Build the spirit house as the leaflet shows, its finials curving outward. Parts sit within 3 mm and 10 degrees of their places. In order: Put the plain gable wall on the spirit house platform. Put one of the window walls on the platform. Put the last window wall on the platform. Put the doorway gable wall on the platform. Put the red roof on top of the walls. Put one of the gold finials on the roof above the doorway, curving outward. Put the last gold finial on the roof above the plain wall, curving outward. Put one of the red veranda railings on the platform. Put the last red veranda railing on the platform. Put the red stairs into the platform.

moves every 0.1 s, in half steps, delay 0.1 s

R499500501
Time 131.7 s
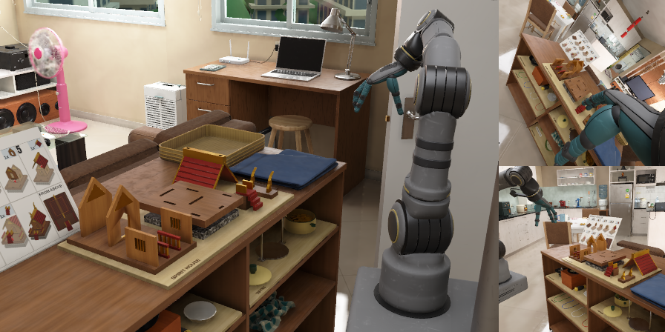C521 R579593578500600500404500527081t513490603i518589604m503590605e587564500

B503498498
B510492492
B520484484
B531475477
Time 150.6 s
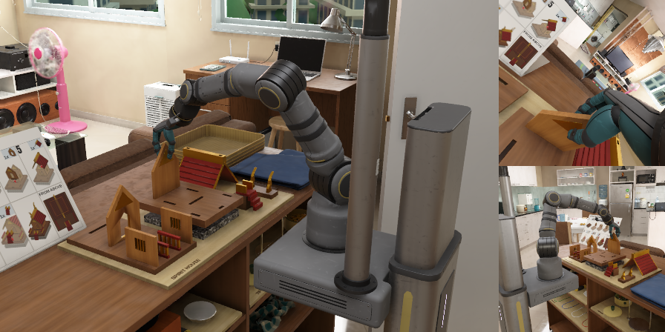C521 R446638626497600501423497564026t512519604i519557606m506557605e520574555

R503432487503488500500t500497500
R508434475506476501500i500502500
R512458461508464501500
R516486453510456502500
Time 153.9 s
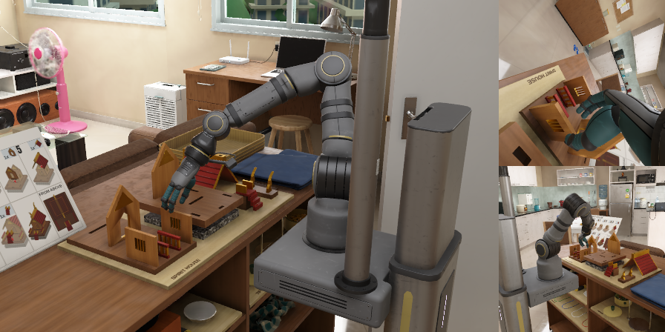C521 R459653578471594518447500415038t512514604i520564605m505565605e555578603

R497534500i500495500
R497534500502502499500t500504500i500495500m500495500
R499526498t500504500i500495500m500495500
Rt500504500i500495500m500495500
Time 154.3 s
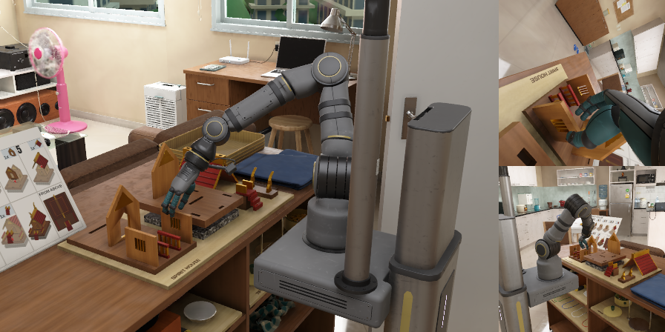C521 R458658578471594518447500415029t513518604i520559605m505560605e553578604

R500506500500500500500t500504500i500494500m500495500
Rt500504500i500494500m500495500
Rt500504500i500494500m500495500
Rt500504500i500494500m500495500
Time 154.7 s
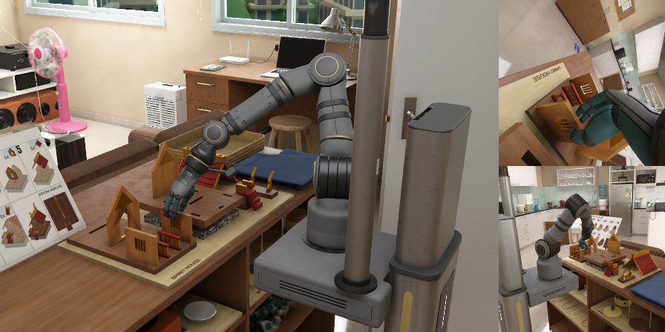C521 R458659578472594519447501415018t513522604i520553606m505554605e552578604

Rt500504500i500494500m500495500
Rt500504500i500494500m500495500
Rt500505500i500494499m500495500
Rt500505500i500496499m500495500
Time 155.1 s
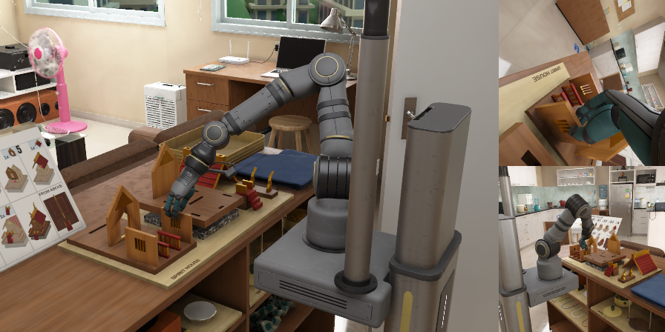C521 R458659578471594518447500415008t513527604i520546606m505548605e552578604

Rt500502499m500500499
Rt500506498i499496499m500499499
Rt501510497i498494498m500497498
Rt501512496i498493497m500496498
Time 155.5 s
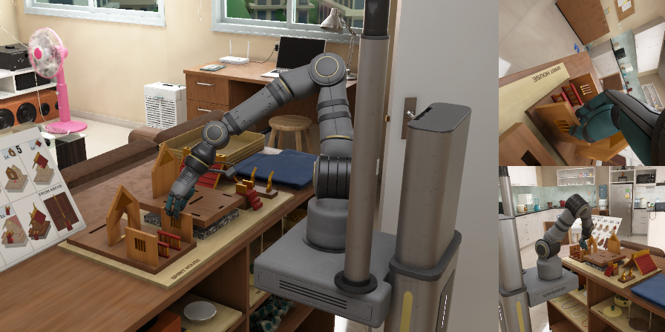C521 R458659578471594518447500415005t513527605i520545606m505546605e552578604

hold
Rt501512496i498492497m500495498
hold
hold
Ri499494498
Rm499496498
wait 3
Ri498495498
hold
hold
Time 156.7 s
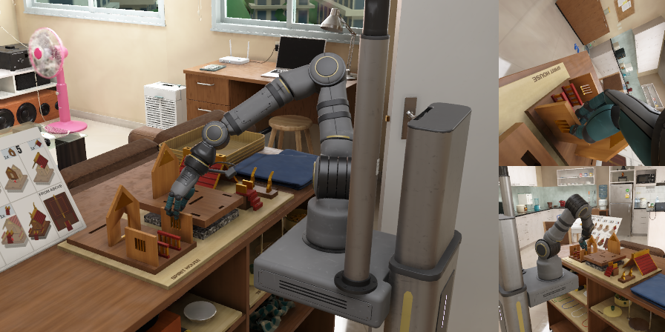C521 R458659578471594518447500415004t513528604i521544606m505545605e552578604

hold
R500470500
R500438503
R501400507
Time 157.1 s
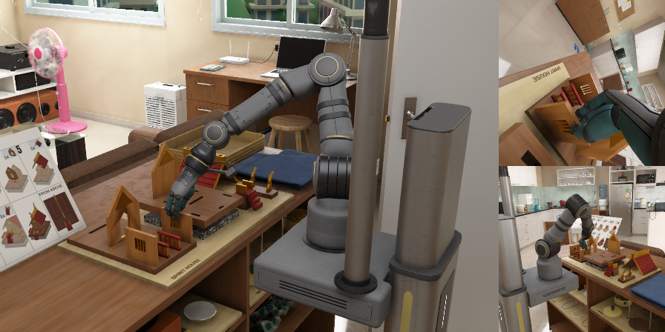C521 R458659578471594518447500415004t513529604i520545606m505545605e552578604

R502378519e546480470
R509388552498500501500e547494487
R514414589
R519450624496500501500
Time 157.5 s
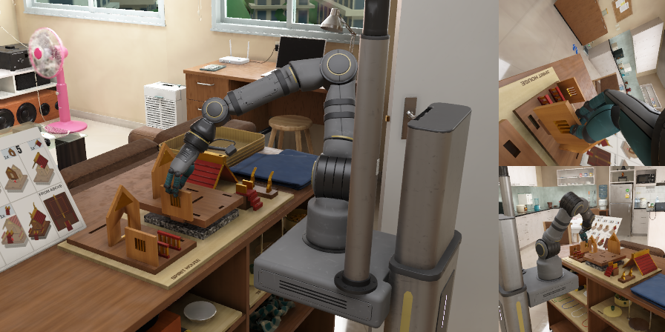C521 R459643580471594519447500415004t513529604i520545606m506545605e559576600

R523476644496500501500
R525492653496500501500
R526500655497502503500
R525506653497502503500
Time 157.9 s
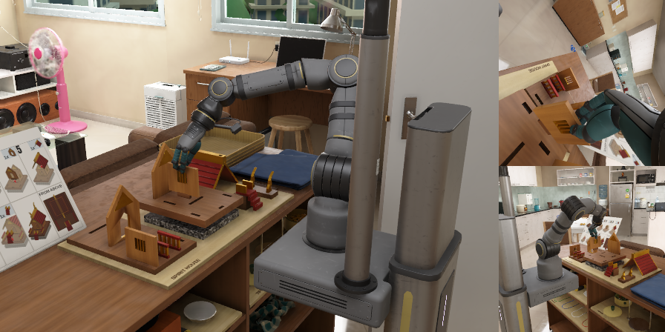C521 R462636600470594516447498415004t513529604i520545606m506545605e564581606

R523512644497502503500
R516526617
R510538585
R505534547500500500500
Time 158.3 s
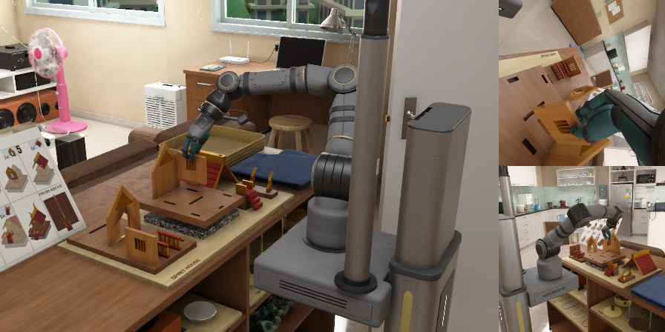C521 R465638622469594515446495416004t513529604i520545606m506545605e565588613

R503522523
hold
R500502503
hold
